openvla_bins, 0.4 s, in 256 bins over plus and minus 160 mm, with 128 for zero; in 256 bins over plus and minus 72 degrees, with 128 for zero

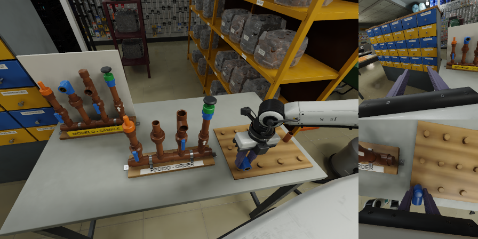R 247 166 600, 0 71 71, 99 -11 12, 32. L -584 229 283, -58 -41 70, 81 -42 42, 62. Base. Head -24 45. Camera 606, 0 -71 -71

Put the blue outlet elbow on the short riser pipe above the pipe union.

126 91 91 128 128 128 0 128 128 128 128 128 128 124 128 128 128 128 128
